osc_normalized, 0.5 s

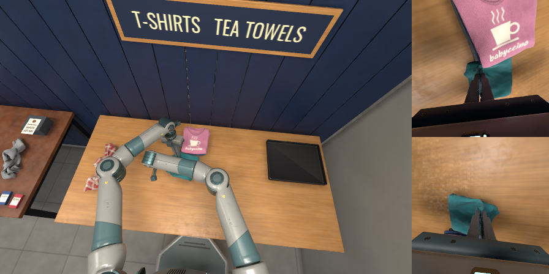R 599 183 864, 16 -25 -96, 19 96 -22, 7. L 700 166 865, -22 -17 -96, -18 -96 22, 7. Base. Camera 254 -19 1970, 47 2 -88, 11 -99 4

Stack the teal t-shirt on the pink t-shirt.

[0.002, 0.010, -0.074, -0.032, 0.007, 0.005, 0.89, 0.002, 0.010, -0.079, -0.023, 0.003, 0.012, 0.90, 0.000, 0.000, 0.000]
